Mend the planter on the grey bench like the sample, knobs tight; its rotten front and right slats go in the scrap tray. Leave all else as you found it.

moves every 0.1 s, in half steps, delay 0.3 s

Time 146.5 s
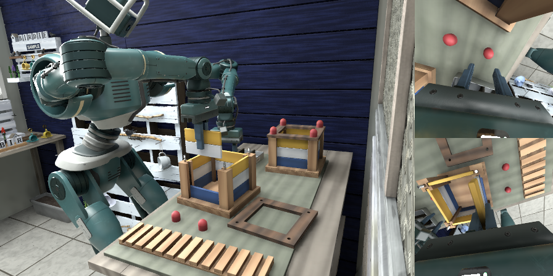C515 R495564454500600500441500419008e443500400 L516598517500600500407500536043e523517587

R500534500
R500530500
R500522500
R500512500
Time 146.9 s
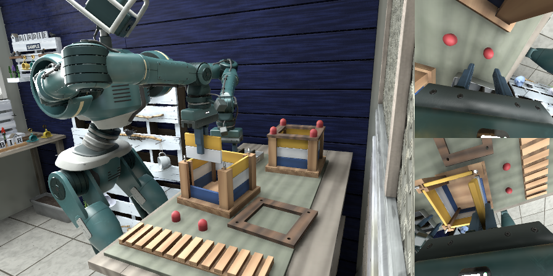C515 R495567454500600500441500419008e444502400 L516598517500600500407500536043e523518587

hold
R500502500
hold
hold
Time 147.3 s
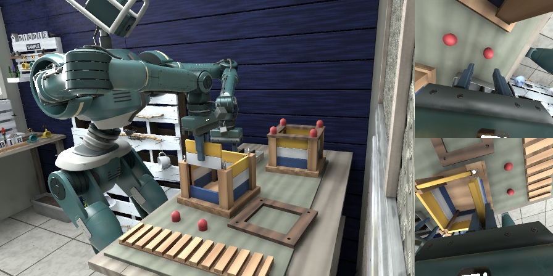C515 R495572453500600500441500419008e444505400 L516598517500600500407500536043e523518587

hold
R500510500
R500522500
R500542500
R502554500
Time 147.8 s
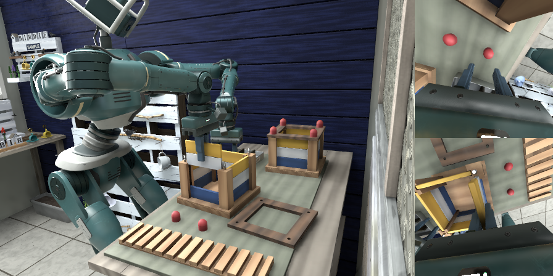C515 R495573453500600500441500419008e444505400 L516598517500600500407500536043e523518587

R500560500
R500556500500500498500
R500544498
R500526500
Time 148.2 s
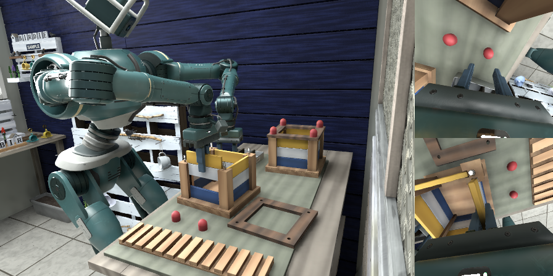C515 R495581453499600500441499419008e445509400 L516598517500600500407500536043e523518587

R500510500
R500504500
hold
hold
